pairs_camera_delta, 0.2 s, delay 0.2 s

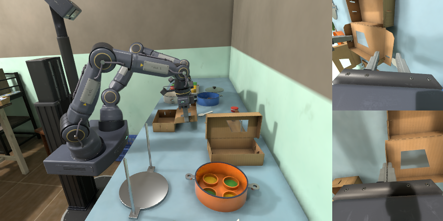R 96 39 895, 17 92 36, 12 -38 92, 0. L 123 -56 1104, 6 95 -29, 20 28 94, 42. Base. Camera 457, -6 -92 -38

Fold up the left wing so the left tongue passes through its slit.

R: position x=+0 y=+0 z=+0 | L: position x=+0 y=+7 z=-3 rotation rx=-0.2 ry=+0.2 rz=+0.3
